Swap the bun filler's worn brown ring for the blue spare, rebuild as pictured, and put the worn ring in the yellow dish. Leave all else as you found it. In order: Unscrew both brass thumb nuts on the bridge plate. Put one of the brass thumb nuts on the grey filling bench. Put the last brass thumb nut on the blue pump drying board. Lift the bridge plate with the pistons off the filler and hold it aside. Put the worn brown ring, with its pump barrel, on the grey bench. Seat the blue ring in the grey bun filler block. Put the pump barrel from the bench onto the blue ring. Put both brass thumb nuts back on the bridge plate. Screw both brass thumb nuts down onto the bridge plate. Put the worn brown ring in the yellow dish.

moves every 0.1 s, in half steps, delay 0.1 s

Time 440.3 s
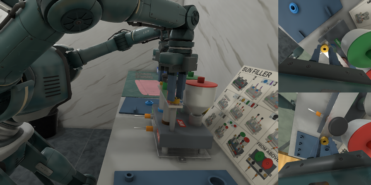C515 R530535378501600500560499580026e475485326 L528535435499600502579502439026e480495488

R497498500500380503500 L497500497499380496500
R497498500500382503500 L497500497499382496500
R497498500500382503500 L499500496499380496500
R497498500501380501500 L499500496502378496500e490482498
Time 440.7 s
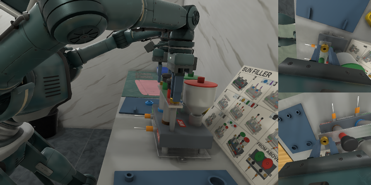C515 R530535378500600500475500597026e478489324 L528535435498600500597502523026e479493488

R497498500501380501500 L499500496502380496500
R497498500501380501500e506514497 L499500496502380496500
R497498500501382501500 L499500496502380496500e488476495
R499498499500382503500 L499500496502380496500
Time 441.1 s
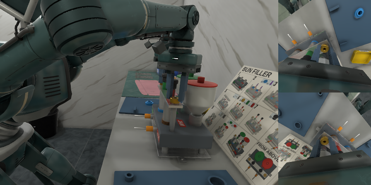C515 R529535378501600500409501540026e479493323 L528535435498600498543502590026e476489488

R499498499500380503500 L500500497503380497500
R499498499500382503500 L500500497503382497500
R499498499500382503500 L499500499501380499500e487474488
R499496499500380503500 L499498499500380497500
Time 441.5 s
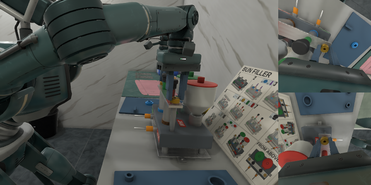C515 R529535378501600500411501454026e481497322 L528535435500600499456501590026e474484486

R499496499500380503500e505508503 L500496500500380497500
R500494500500382503500 L500496500501382499500
R500496500499382501500 L500494500501382499500
R500496500499380501500 L500494500500380497500
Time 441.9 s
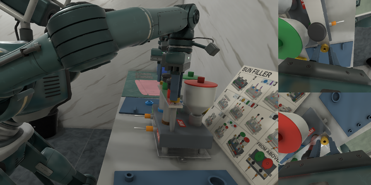C515 R529534378500600500482500402026e482499323 L528534435501600499402501521026e471479483

R500494500500390500500 L501494501500390497500
R500496500500432500500 L501496501501432499500
R500500500500476500500 L500498500500476500500
L499500501500496500500
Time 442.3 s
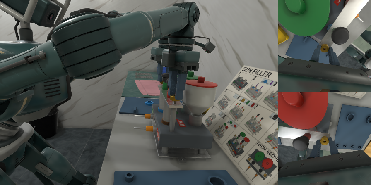C515 R529534378500600500544500410026e483501323 L528533435502600500409501458026e469476481

L499500501
R500498500 L500498500
R500490500 L500488500
R497480500 L499476501
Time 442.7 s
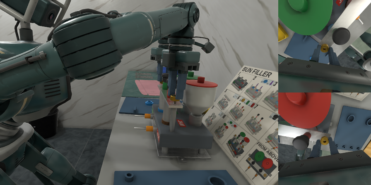C515 R529533378500600500544500410026e483501323 L528533435502600500409501458026e469475481

R490470498 L489468512
R480468496e488476492 L477470526e473480521
R458478492e477470475 L460482549
R437492487e470476457 L445494568
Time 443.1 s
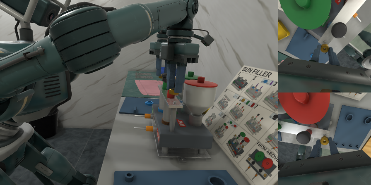C515 R526527378500600500544500410026e480496321 L525527439502600500409502458026e463472486

R424504484e469492447 L436498576
R417514483e472502447 L433500578
R427534485 L433508578e448522589
R441554488 L435520577501502501500e458546597
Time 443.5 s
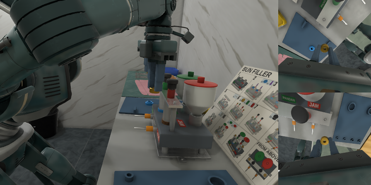C515 R509530374501600500544500410026e473496309 L511527456502600500409502458026e450472505

R462572494 L445542571501506501500e464558589
R475582496 L451562560501510501500e470566578
R480588496 L462580545500512503500e481568566
R485590498 L471590537499514501500
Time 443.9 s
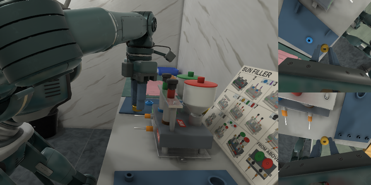C515 R501546373500600500544500410026e472503303 L499538470502600500407502463026e444487523

R487588498 L479594527500516500500e491560541
R489586497 L479598522500514500500e495564534
R493578498 L485596516500510500500e501560526
R497570500e506540495 L492590509500506500500e509556519
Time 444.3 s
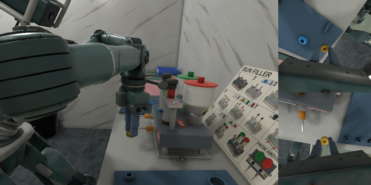C515 R499566372500600500544500410026e473511301 L495560476502600499404501473026e443500531

R499554501 L497570503
R500538500 L499550501
R500524500 L499534501e505522503
R499516499500500500512 L500522500500502500513e505522503
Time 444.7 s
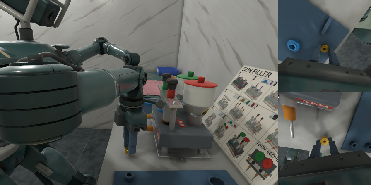C515 R499576372500600500544500410026e474517301 L494574477501600500403501474026e445507532

R500508500 L500510500
R500502500
hold
hold
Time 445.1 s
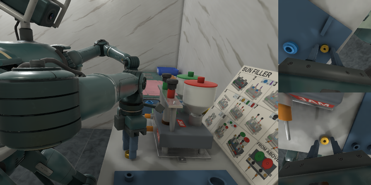C515 R499578372500600500544500410038e474518301 L494576477501600500403501475039e445508533

hold
hold
hold
L501502499
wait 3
R500490500 L500498500
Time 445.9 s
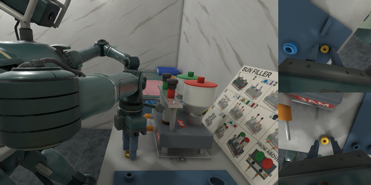C515 R499578372500600500544500410038e474517301 L494576477501600500403501475039e445508533

R500478500500504500500 L500496500
R501460504500524500500 L500490500
R504442510500550500517 L500484500
R507426526500576500500e507454523 L500480500
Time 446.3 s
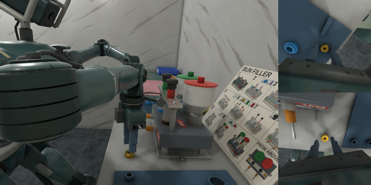C515 R499570373500600500526500404040e474514302 L494574477501600500403501475039e445508533

R510414542500594500500e513442539 L501476499500504500500
R514408552500602500500e516438550 L502472496500526497500
R514410555500602500500e514438557 L502468490500554497520
R514408557499602499500e509436561 L504468483502580496500
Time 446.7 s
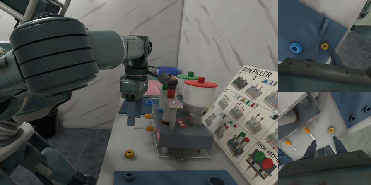C515 R502550384500600500455500411055e477500312 L494568476503600499400503495042e444506532

R516410560499602499500e503436567 L507470478503598492500
R519418558500602500500e499440568 L507476469506604489500
R527426557501600499500e496446568 L509480462508606488500
R544448549501584499500 L511484455512606487500
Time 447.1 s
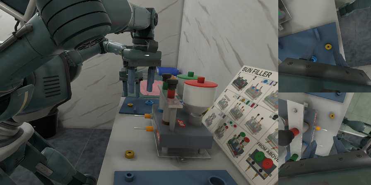C515 R506531396500600500405500468055e478487327 L496562469511599499426509566059e447504530

R560474543500564500500 L511488452515606484500
R577500535500536500500 L514490450519606483500e527484479
R583518530499512499500 L513488448524604481500e528478475
R572524521 L513488448528604483500e530476470
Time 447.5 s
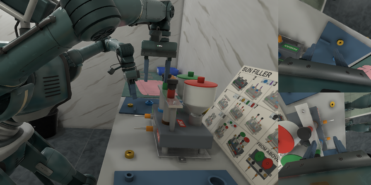C515 R521529405499600500400499498055e481488342 L498560458525597500497501600059e453500525

R553526514 L513488448531602483500e530478470
R531536507 L513488448535602482500e530476465
R511544503 L513488448538600482500
R503536500 L513486448543598483500
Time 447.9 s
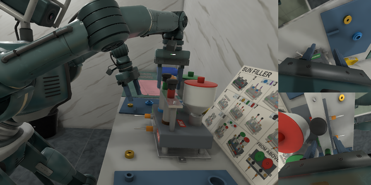C515 R529537407500600500400500498055e484492347 L501557447539592501565472571059e460495517

R500524500 L513486451546594483500
R499514499 L511488452550594484500e525468450
L511488455555592486500
L511488461556588488500
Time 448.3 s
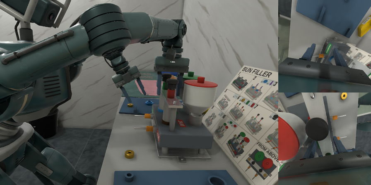C515 R529540407500600500400500498055e485493346 L503554436552585503585448498059e466489506

L509490465559588490500
L506492471561588491500e506472459
L507492475563584492500e502470463
L505494479565584495500e500476467
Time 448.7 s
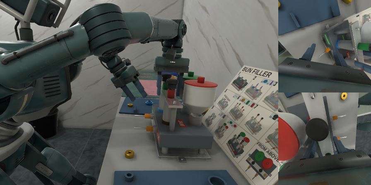C515 R529540407500600500400500498055e485493346 L505552429561579503555461426059e468483497

L504496483565582498500e499480474
L502496490557570500500e495482483
L500496494543552500500
L500500497524530500500
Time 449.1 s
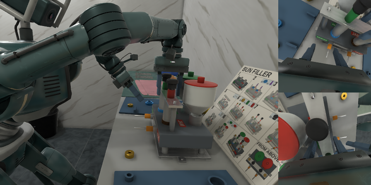C515 R529540407500600500400500498055e485493346 L505551427565576503508498400059e467479493

L500500500508510500500
L500500500
hold
R500500500500500500474
hold
